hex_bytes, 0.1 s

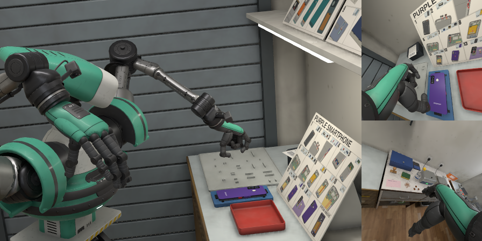R -180 349 948, 0 100 0, 90 0 -45, 96, tips 15 -12 123, 21 106 124, 4 106 125, -13 107 122, -28 104 102. L 125 643 1805, 0 100 0, -83 0 -56, 28, tips 16 -17 107, 16 -77 107, 6 -43 74, -10 -40 66, -22 -40 59. Base. Camera 1650, -2 27 96, 100 9 0

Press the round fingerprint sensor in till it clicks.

8008008008008008000008008008008008008008008008008008008008008008008008267FF800800800B5A800800800800800800800800800800800800800800800800800800
